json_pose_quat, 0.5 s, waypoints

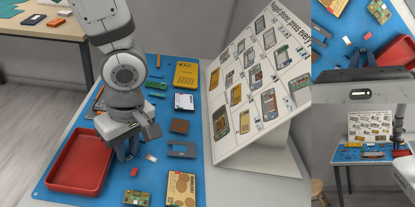R 512 -8 15, -1 0 -100, -87 -49 1, 22. Camera 502 -311 407, 17 75 -64, 98 -18 5
{"arm": {"position": [0.512, -0.008, 0.015], "rotation": [0.000, 0.864, -0.504, -0.005], "gripper": 0.022}}

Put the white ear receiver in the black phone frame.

{"arm": {"position": [0.513, -0.007, 0.012], "gripper": 0.018}}
